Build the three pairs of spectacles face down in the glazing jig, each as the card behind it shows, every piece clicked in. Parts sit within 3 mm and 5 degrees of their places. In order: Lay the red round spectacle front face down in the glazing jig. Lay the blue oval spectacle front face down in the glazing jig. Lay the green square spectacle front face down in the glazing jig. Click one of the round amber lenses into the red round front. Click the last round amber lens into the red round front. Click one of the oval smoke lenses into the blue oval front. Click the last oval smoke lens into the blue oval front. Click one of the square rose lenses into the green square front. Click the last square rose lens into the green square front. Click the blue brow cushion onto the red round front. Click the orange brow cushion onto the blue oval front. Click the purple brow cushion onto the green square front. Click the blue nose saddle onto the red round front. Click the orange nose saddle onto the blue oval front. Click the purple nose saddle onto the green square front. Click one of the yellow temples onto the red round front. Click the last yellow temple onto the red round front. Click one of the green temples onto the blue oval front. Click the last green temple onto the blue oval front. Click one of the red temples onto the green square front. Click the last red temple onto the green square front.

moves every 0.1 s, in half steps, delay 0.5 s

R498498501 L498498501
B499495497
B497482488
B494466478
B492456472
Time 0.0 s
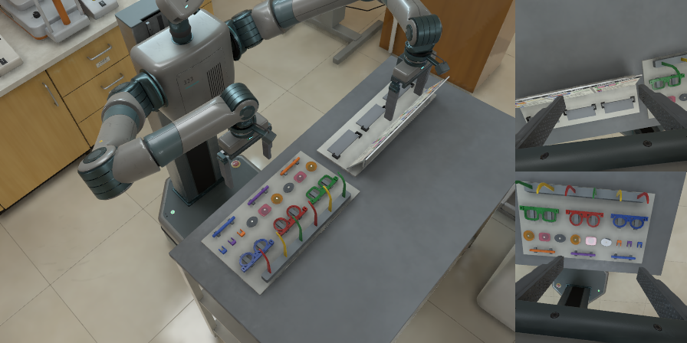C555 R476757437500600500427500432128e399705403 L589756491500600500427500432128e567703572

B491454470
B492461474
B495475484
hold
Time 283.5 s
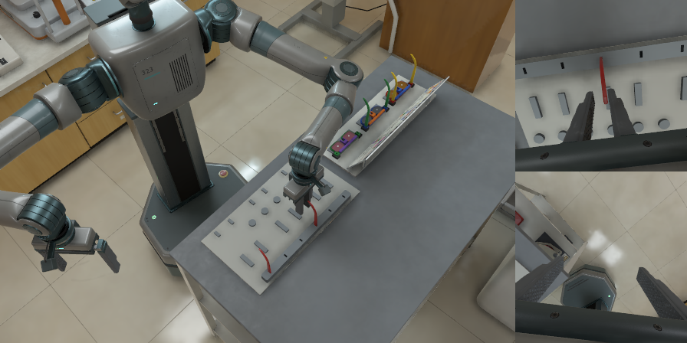C555 R377763370501600500400501505128e299712402 L513814438500600501432501427024e547751517

hold
hold
hold
L502498503
hold
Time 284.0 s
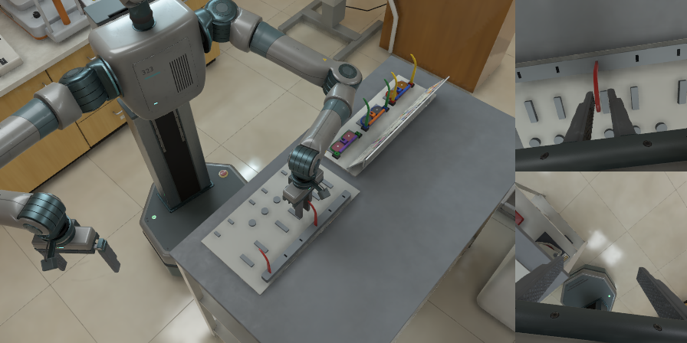C555 R377763370501600500400501505128e299712402 L513815436500600500432500427024e546752515

hold
L510504494499502498500
L521508484498502497500
L536512470497502495500
L543510460495502496500
L547508458
L543506463
L530502473499500498500
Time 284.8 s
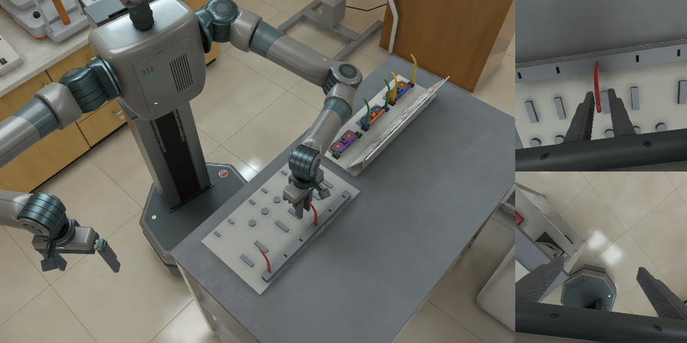C555 R377763370501600500400501505128e299712402 L514815436500600500431500427024e546752515

L520500483
hold
L506500498
hold
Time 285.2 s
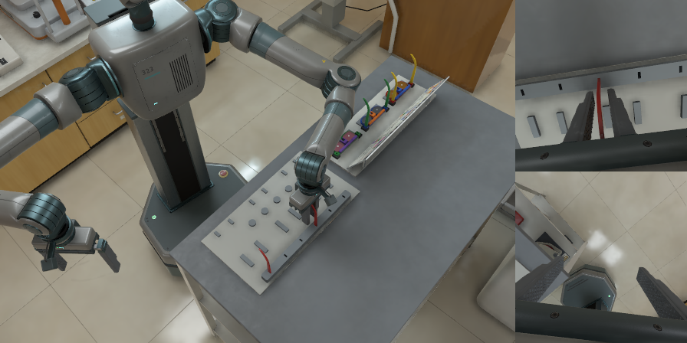C555 R377763370501600500400501505128e299712402 L520817430502600498431500428024e544752512

L502500503499500498476
hold
hold
hold
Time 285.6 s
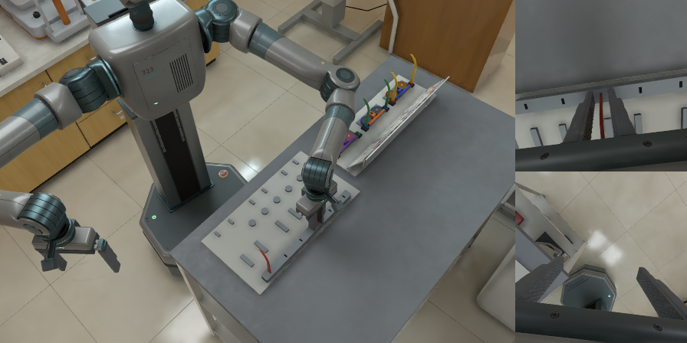C555 R377763370501600500400501505128e299712402 L523817426502600498431500428024e543752511

hold
hold
L499482503
L499466503
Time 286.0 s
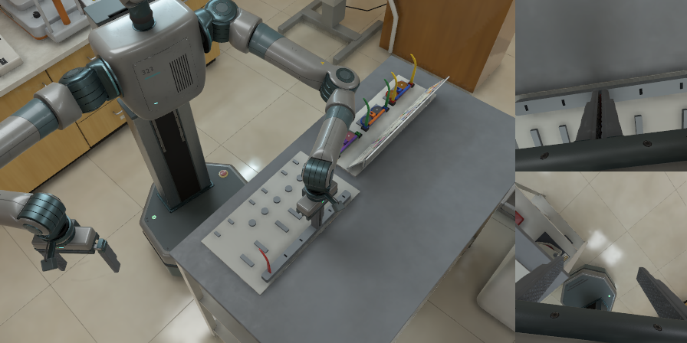C555 R377763370501600500400501505128e299712402 L523817426503600498431501428004e543752511

L499448503
L501442509
L511454531e518474521
L526470559
L543486593
L555494616501500502500
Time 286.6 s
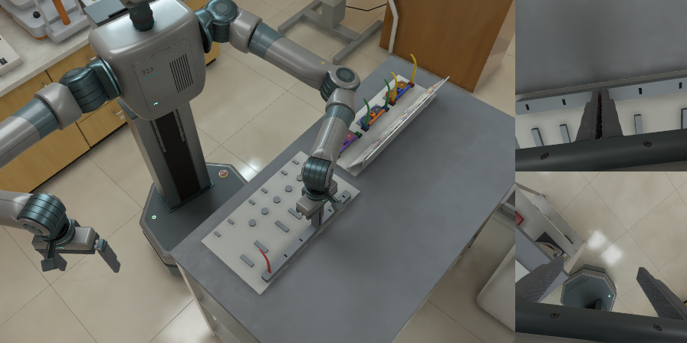C555 R377763370501600500400501505128e299712402 L523815426503600498431501428004e544750510

L560498630
L562498634502500503500
L563498635e538490630
L563498635
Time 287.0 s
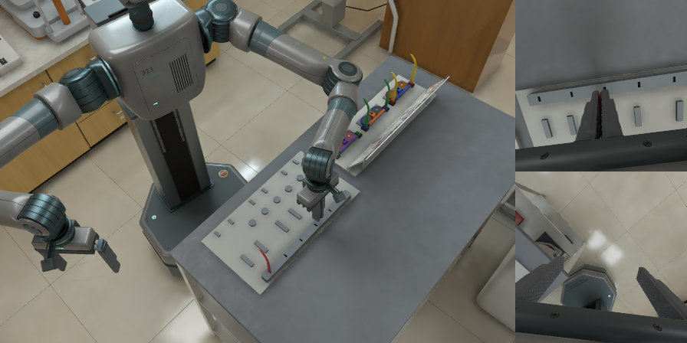C555 R377763370501600501400501505128e299712402 L526808431504600498431501428004e548747517

L562498638
L562498638
L564496637501500502500
L563496635
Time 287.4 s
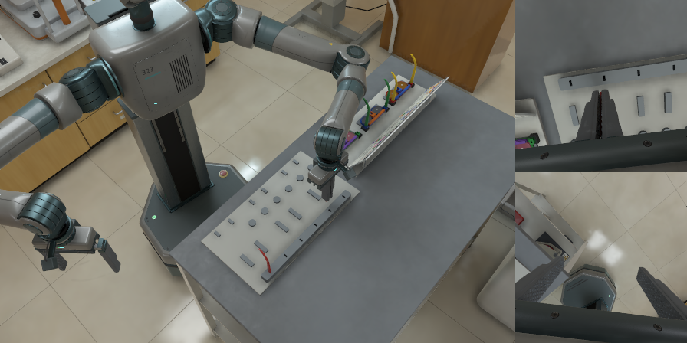C555 R377763370501600500400501505128e299712402 L535808450503600498431500428004e555747537

L563498635504500502500
L563498635
L563498635
L563498635501498502500
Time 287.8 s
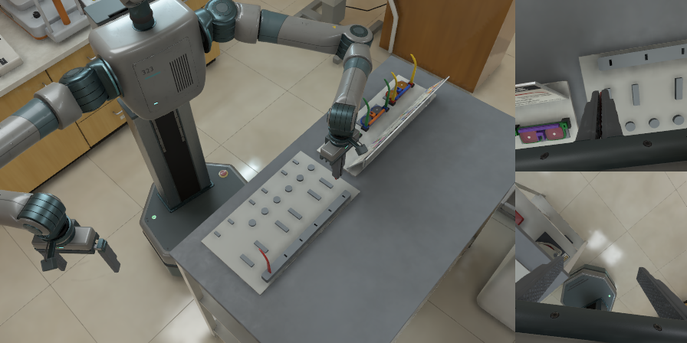C555 R377763370501600500400501505128e299712402 L543808469502600498431500428004e558745554

L559502629
L554506618
L541514595503500501500
L530518569
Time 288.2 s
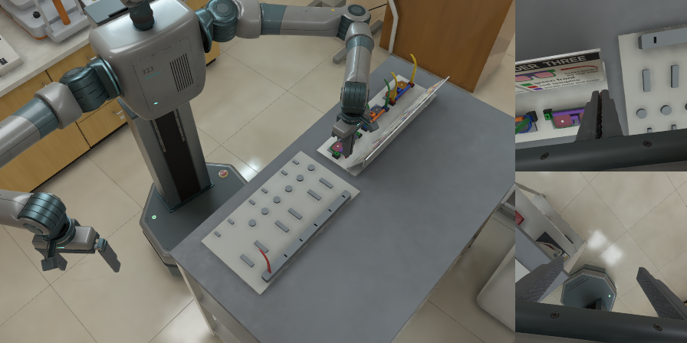C555 R377763370501600500400501505128e299712402 L553808490501600499431500428004e559742575

L516514540
L507508519
L503502508499500498500
hold
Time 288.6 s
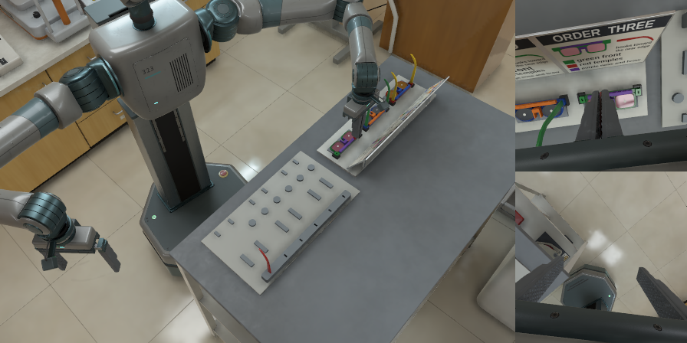C555 R377763370501600500400501505128e299712402 L563808510500600499431499427004e555738595

hold
hold
hold
hold
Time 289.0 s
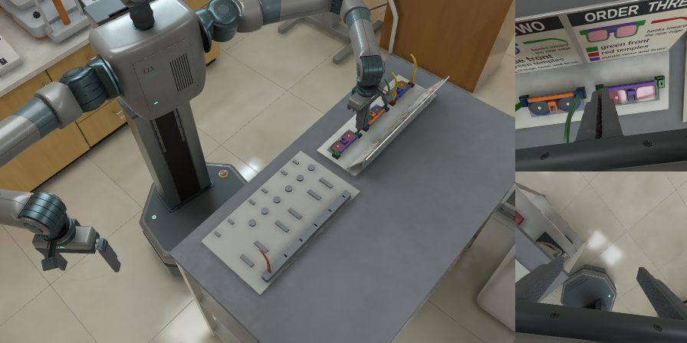C555 R377763370501600500400501505128e299712402 L567811518500600500431500428004e553736602

L497498499
hold
hold
L497498499
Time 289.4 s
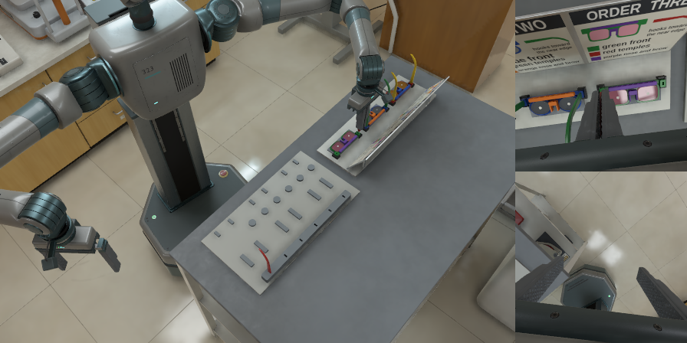C555 R377763370501600500400501505128e299712402 L567811518500600500431500428004e553736602

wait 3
L498502501
L498506501
L498510501
L498512501
L498514501e503496493
L499514503e503496493
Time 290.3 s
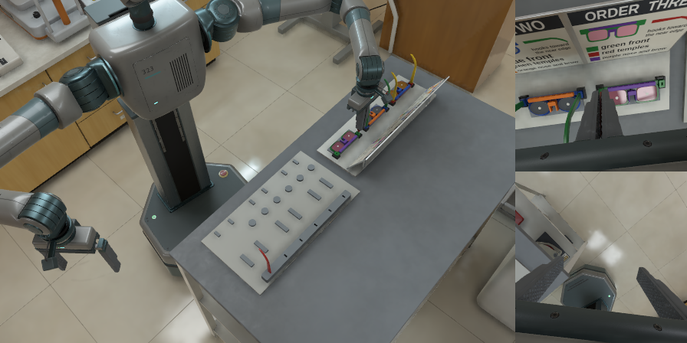C555 R377763370501600500400501505128e299712402 L567811518500600500431500428004e553736602

L498512501e501502494
L499512503e501504494
L499516503
L499520503
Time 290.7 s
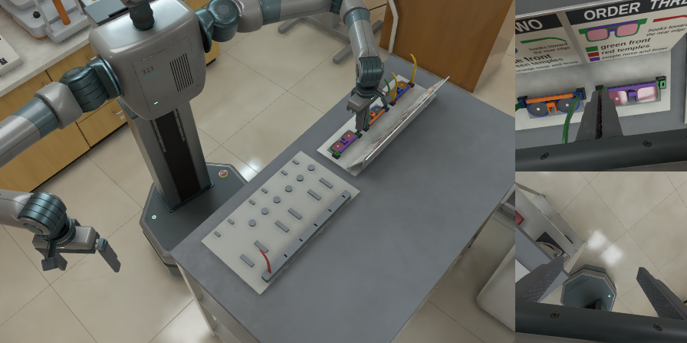C555 R377763370501600500400501505128e299712402 L567813518500600500431500428004e553736602

L498522501
L498518501
L498510501
L499500503
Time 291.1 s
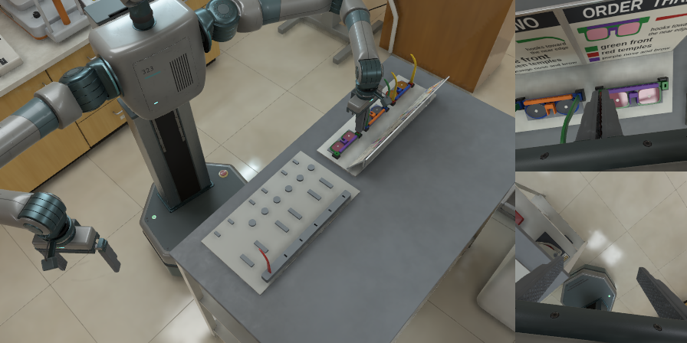C555 R377763370501600500400501505128e299712402 L567814518501600500431500428004e553736602

hold
L499498503
hold
L499500503500500500500
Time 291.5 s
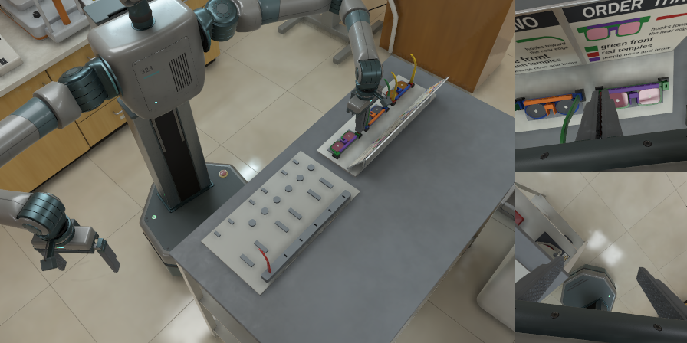C555 R377763370501600500400501505128e300712401 L567814518501600500431500428004e553736601

hold
L498500501
L498500501500500500512
hold
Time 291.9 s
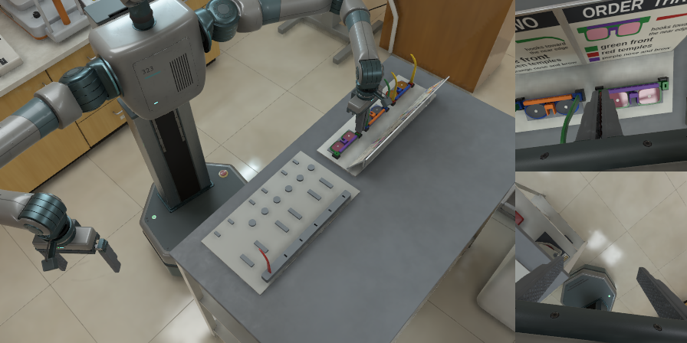C555 R377763370501600500400501505128e300712401 L567814518500600500431500428004e553736602

hold
hold
L500496500
L507496493
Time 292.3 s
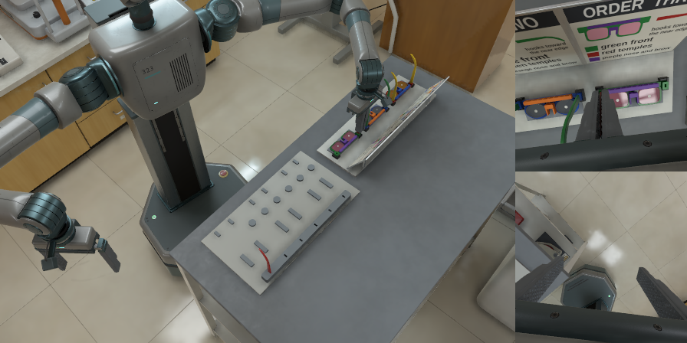C555 R377763370501600500400501505128e299712402 L567814518500600500431500428004e553736601

L518494484
L529490472
L533488462
L510490449
L475494435
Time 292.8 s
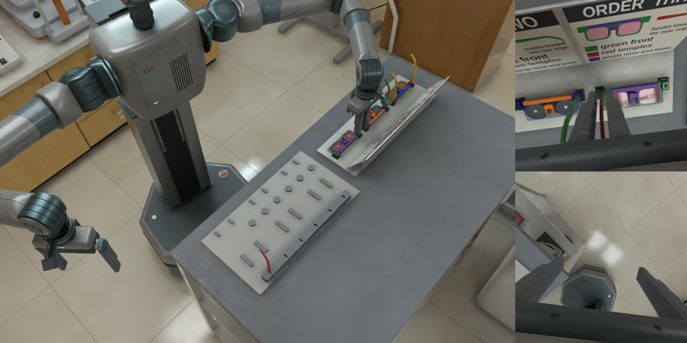C555 R377763370501600500400501505128e299712402 L567814518500600500431500428016e553736602

L440496417
L417498404499500498508
L404498395e517524401
L399498391
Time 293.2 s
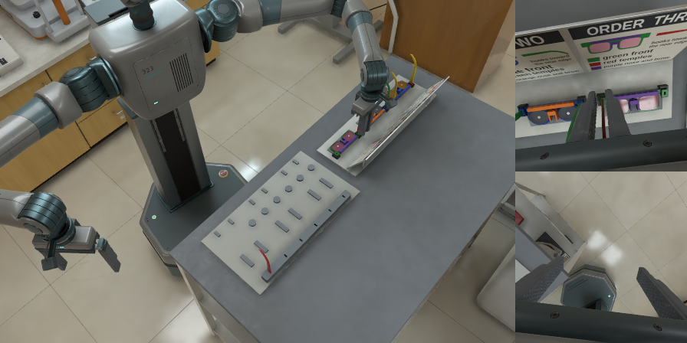C555 R377763370501600500400501505128e299712402 L571813513500600500431500428016e555738596

L398498389
L398498389
L398498389
L398498389
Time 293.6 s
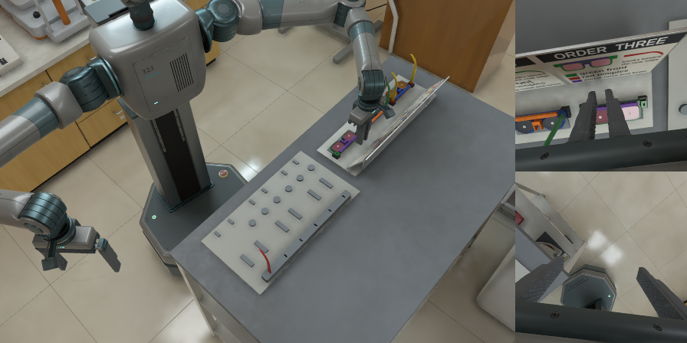C555 R377763370501600500400501505128e299712402 L563813501500600500431500428024e557742584

L398498389e488522366
L398498389e481518363
L399498391
L398498389
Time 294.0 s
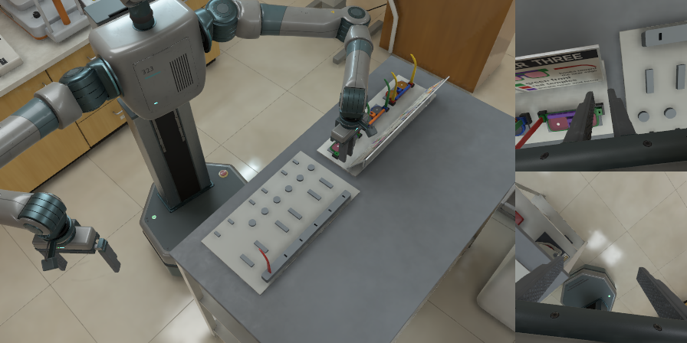C555 R377763370501600500400501505128e299712402 L549813485500600500431500427024e559745570

L398496389
L399498391
L399498391
L399498391e439508371
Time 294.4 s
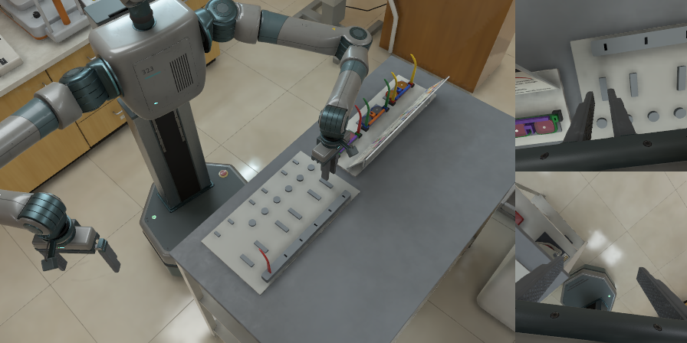C555 R377763370501600500400501505128e299712402 L534813468500600500431500427024e557748550

L399498391e431502371
L399498391498500501500e426496374
L399498391e419498376
L399496391
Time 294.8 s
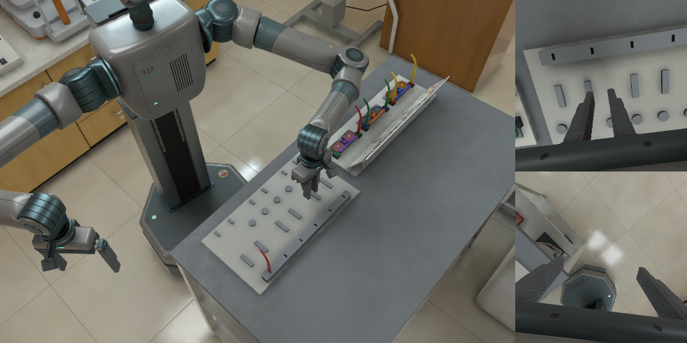C555 R377763370501600500400501505128e299712402 L516813448500600500431501427024e549752523

L399498391
L404496391
L412498392
L427498397
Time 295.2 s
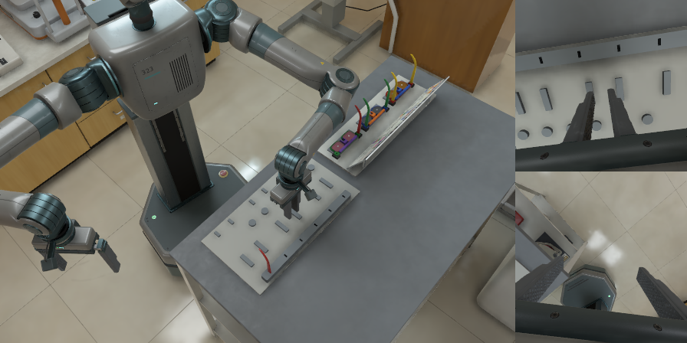C555 R377763370501600500400501505128e299712402 L502813433500600500431501427024e542752508

L449506416
L473514439
L490514466
L498510485
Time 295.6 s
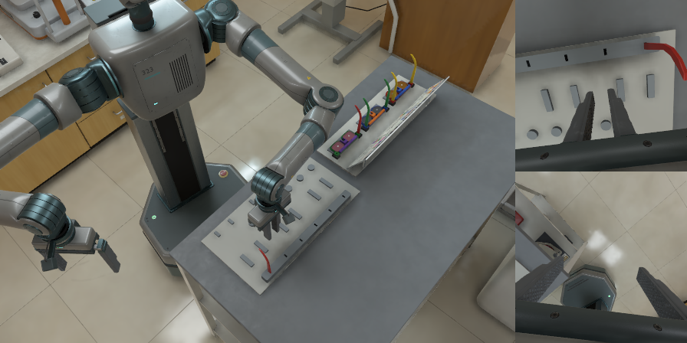C555 R377763370501600500400501505128e299712402 L487813415500600501431500427024e528751490

hold
L498500501500500500500
hold
hold
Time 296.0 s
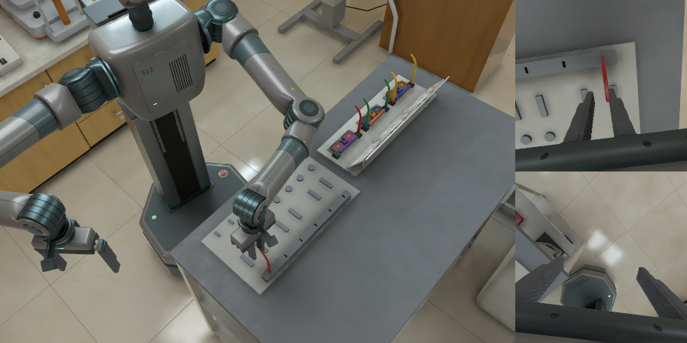C555 R377763370501600500400501505128e299712402 L477813400500600500431500427024e514750478

hold
hold
hold
L502496503
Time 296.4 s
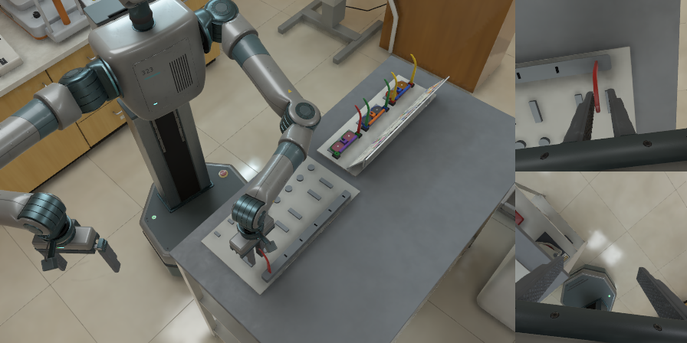C555 R377763370501600500400501505128e299712402 L477815398500600500431500427024e512751476

L503496505
hold
hold
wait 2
L510502494497500499500
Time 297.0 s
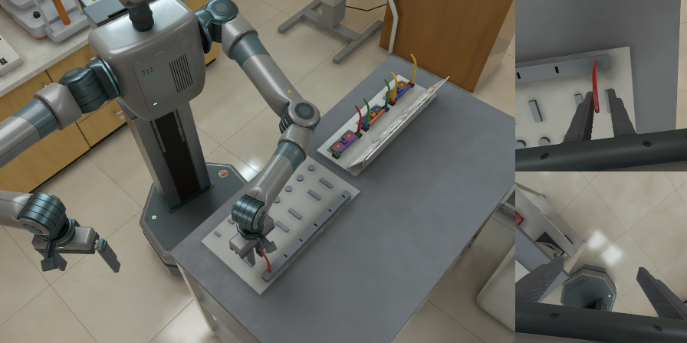C555 R377763370501600500400501505128e299712402 L477815398500600500431500427024e512751476

L521508482495500496500
L536510467
L543510460495500496500e479488482
L545508459
L541506464
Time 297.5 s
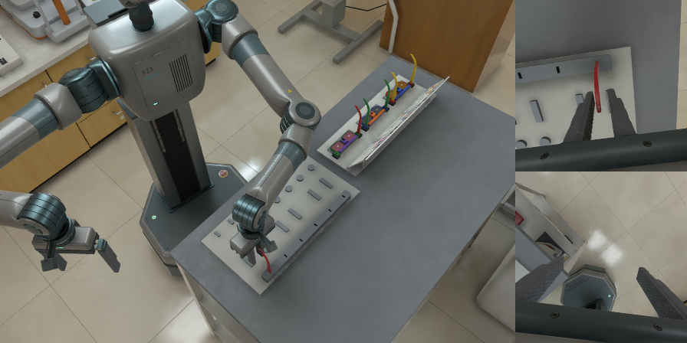C555 R377763370501600500400501505128e299712402 L477815398500600500431500427024e512751477

L530502473
L523500483
hold
hold
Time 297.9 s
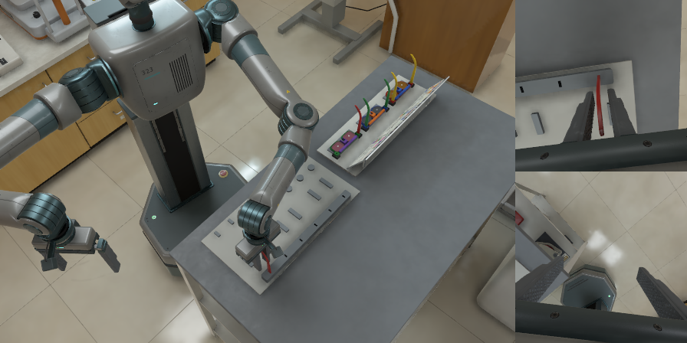C555 R377763370501600500400501505128e299712402 L483817392502600498431500427024e510749475

hold
L501498502499500498476
L499498503
hold
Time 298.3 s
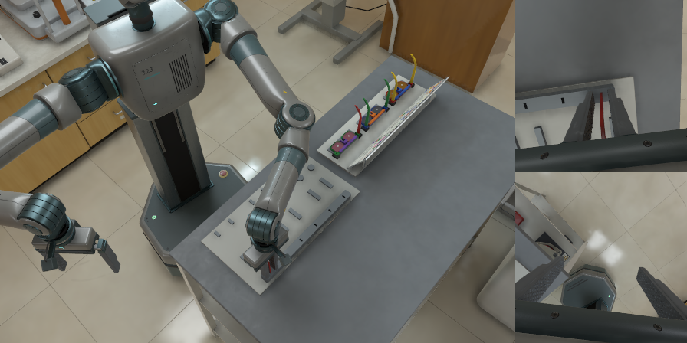C555 R377763370501600500400501505128e299712402 L487817389502600498431500427024e508748473

hold
hold
hold
hold
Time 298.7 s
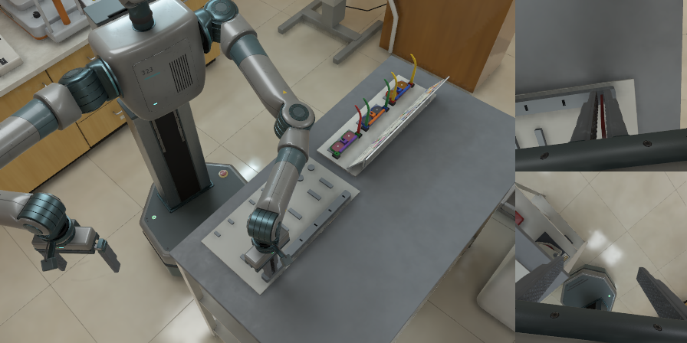C555 R377763370501600500400501505128e299712402 L488817388503600497431500427004e508748473

hold
hold
L498498504
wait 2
L498482504
L498466504
L498448504
L501440509
L513452532
L531470559
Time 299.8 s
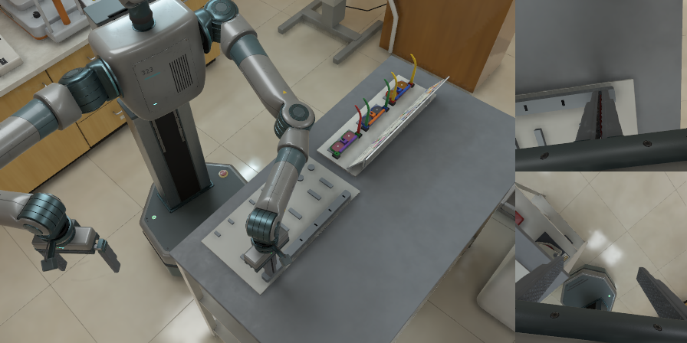C555 R377763370501600500400501505128e299712402 L488817388503600497431500427004e508748473

L550488589e587508565
L561494610501500502500e601512583
L567496623e604512595
L567498631e601510602
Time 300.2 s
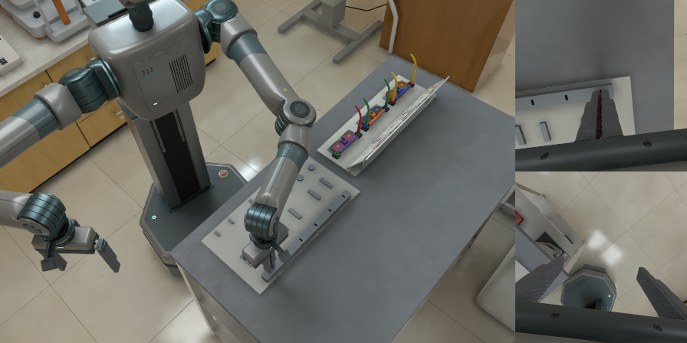C555 R377763370501600500400501505128e299712402 L487810389503600497431500428004e508745473

L568498632e594510606
L569498634504500502500
L569498634
L571498633
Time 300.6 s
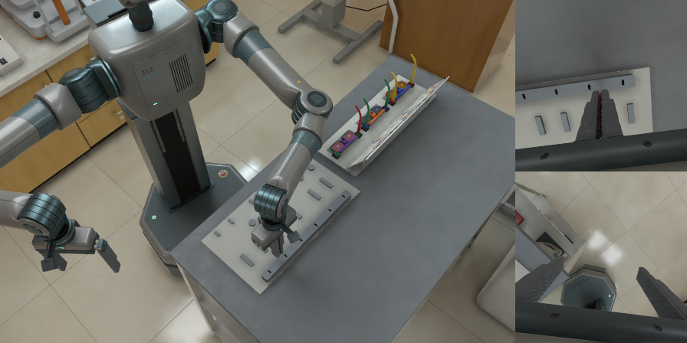C555 R377763370501600500400501505128e299712402 L495808401503600496431500427004e521746482

L571498633
L571498633
L569498634
L570498631503500501500e551494631
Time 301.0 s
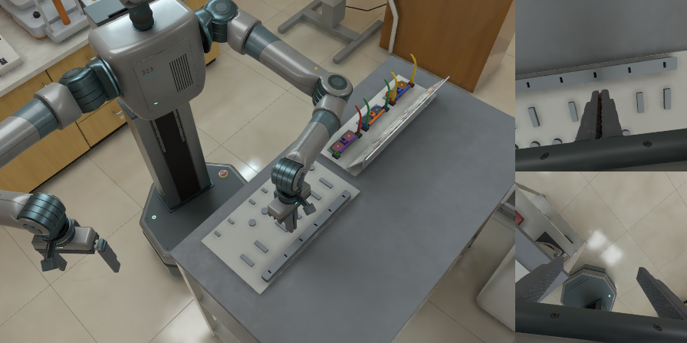C555 R377763370501600500400501505128e299712402 L505808421503600497431500427004e537747499

L570498631e544488631
L570498631504500502500e537484633
L568498632
L570498631
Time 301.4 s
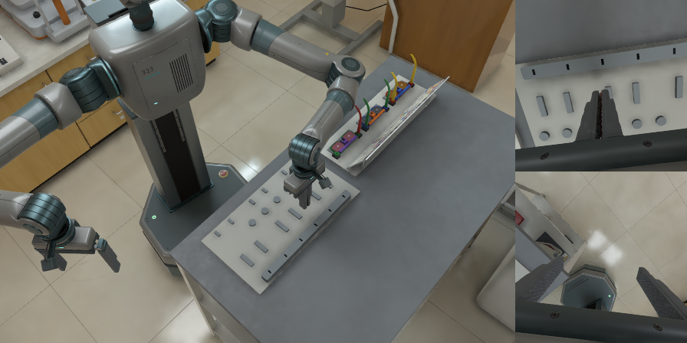C555 R377763370501600500400501505128e299712402 L516808441502600497431499427004e548749518

L570498631
L570500631
L565504624
L559506614
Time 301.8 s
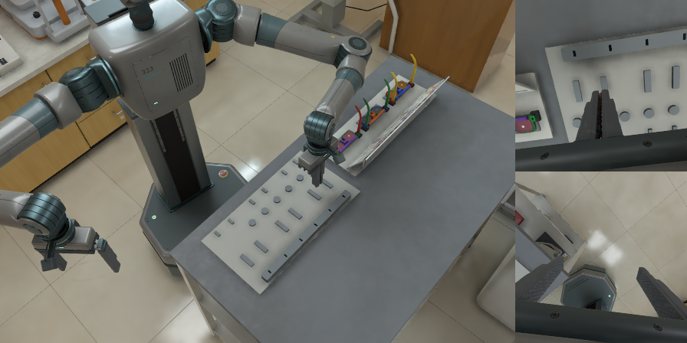C555 R377763370501600500400501505128e299712402 L528808464501600499431500427004e557747545

L545514590503500501500
L532518565
L518516536
hold
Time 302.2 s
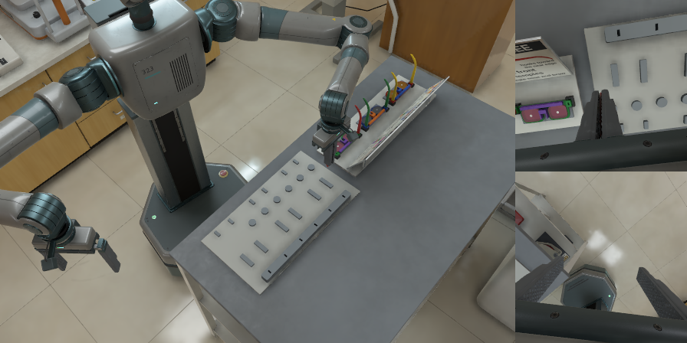C555 R377763370501600500400501505128e299712402 L539808484501600499431500427004e559744567

hold
L500500504
hold
L499498503
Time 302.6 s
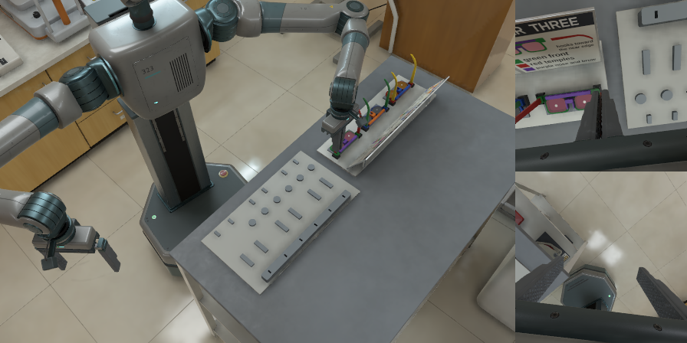C555 R377763370501600500400501505128e299712402 L545810495500600500431500428004e558743579

hold
L500502500
L501504502497502499500
L501508502
L499510503
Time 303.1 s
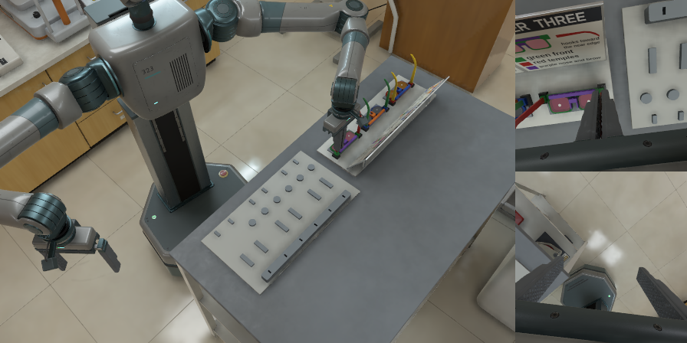C555 R377763370501600500400501505128e299712402 L546811496500600500431500428004e558743581

L498512501
L498514501
L498514501
L499514503
L499514503
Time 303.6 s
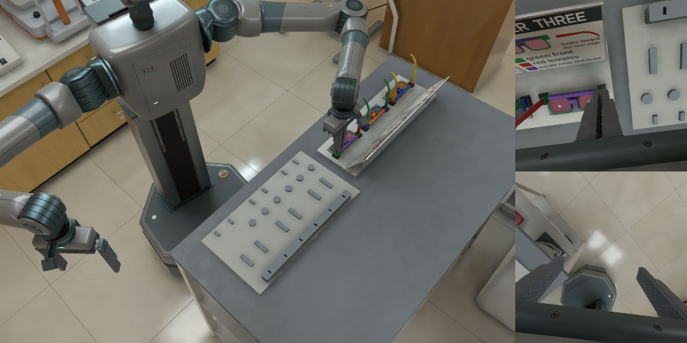C555 R377763370501600500400501505128e299712402 L546812496500600499431500428004e558743581

L499520503
hold
hold
L499508503
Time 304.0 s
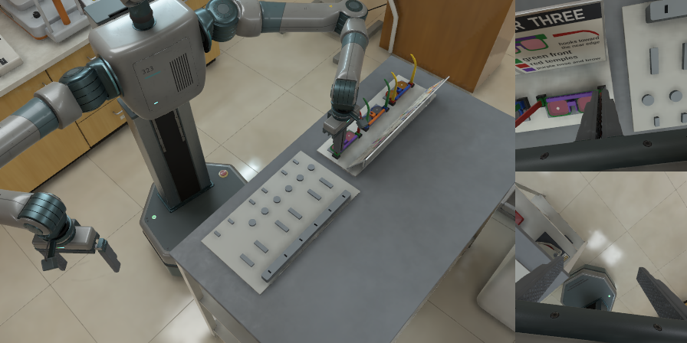C555 R377763370501600500400501505128e299712402 L546814496500600499431500428004e557744581

L499500503
L499498503
hold
hold
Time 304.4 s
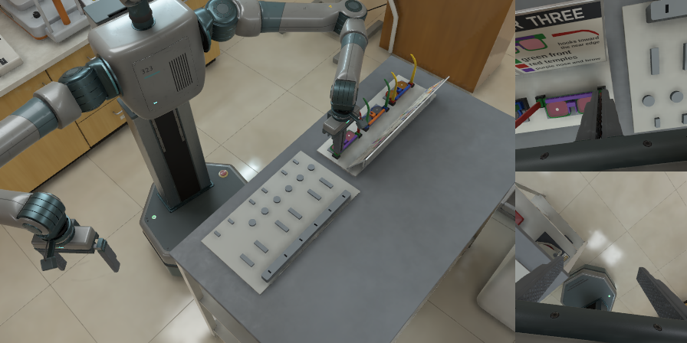C555 R377763370501600500400501505128e299712402 L546814496501600499431500428004e557744581

hold
hold
hold
hold
